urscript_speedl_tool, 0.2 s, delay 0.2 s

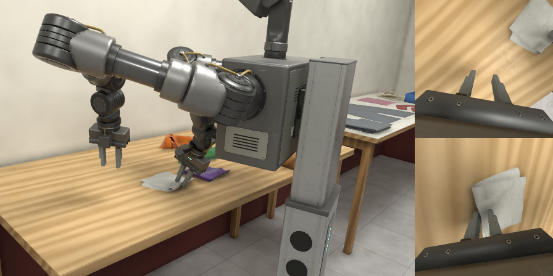R -54 523 1231, -34 92 18, -82 -39 42, 18. L -269 424 1107, -1 98 21, 99 4 -13, 37. Base. Camera 1346, 2 28 96, 100 -7 0

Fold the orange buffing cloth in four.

speedl(in_tool([0.001, 0.004, -0.011, 0.00, 0.00, 0.00]), a=5) # right
rq_move(213) # right
speedl(in_tool([0.000, 0.000, 0.000, 0.00, 0.00, 0.00]), a=5) # left
rq_move(170) # left
set_base([0.000, 0.000, 0.00])
